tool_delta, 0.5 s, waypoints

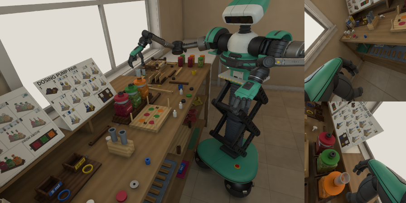R -150 393 1269, 0 100 4, -94 1 -34, 58, tips 15 10 124, 24 83 125, 6 83 125, -10 40 66, -22 39 59. L 348 465 693, 1 100 1, 85 -1 52, 38, tips 15 -20 125, 24 -73 125, 7 -73 126, -10 -40 66, -21 -39 60. Base. Camera 670, -5 48 87, 99 10 0

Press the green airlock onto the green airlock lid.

R308435547500502546501t500499500i500501500m500500500r500500500l500500500 L501501499500500500501t500500500i500500500m500500500r500500500l500500500 B500500500
